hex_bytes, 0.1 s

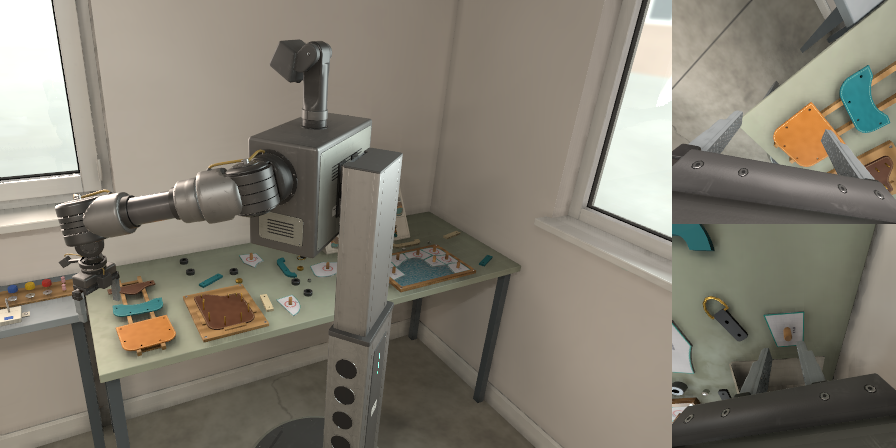R -96 906 1930, 13 99 11, -63 0 78, 36. L -625 838 1230, 0 100 0, 39 0 92, 110. Base. Camera 970, 2 41 91, 100 -5 0

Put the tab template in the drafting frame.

800800800800800800AD2800800800800800800000800800800
